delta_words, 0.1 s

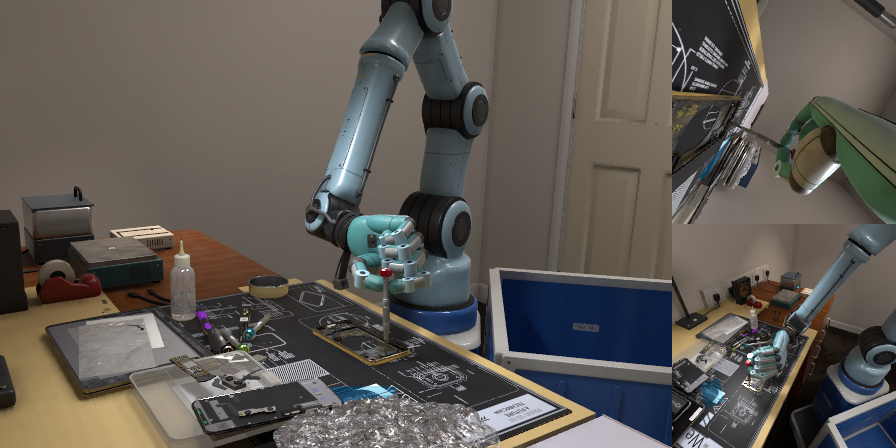R 72 256 807, -21 12 -97, 98 -4 -21, 0, tips 21 45 127, 23 65 129, 8 53 75, -12 51 66, -26 49 60. Camera 361, 0 21 98, 100 -2 0

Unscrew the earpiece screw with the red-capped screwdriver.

R right 1 away 1 tipnear 1 ccw 11t500504498i501496498m500499501r500500500l501499501
